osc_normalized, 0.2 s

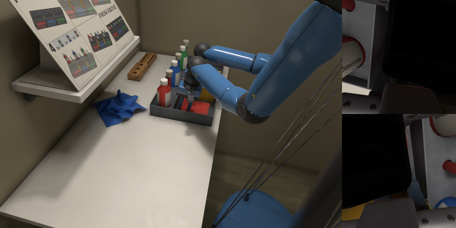R 542 -100 47, 13 16 -98, 92 34 18, 28. L 508 -11 47, 20 -4 -98, -92 -34 -18, 28. Base. Camera 67 769 704, 43 -66 -62, -82 -57 3

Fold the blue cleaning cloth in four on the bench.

[0.008, 0.003, 0.037, 0.010, -0.048, 0.000, 0.40, 0.012, 0.006, 0.036, 0.019, -0.050, 0.000, 0.41, 0.000, 0.000, 0.000]
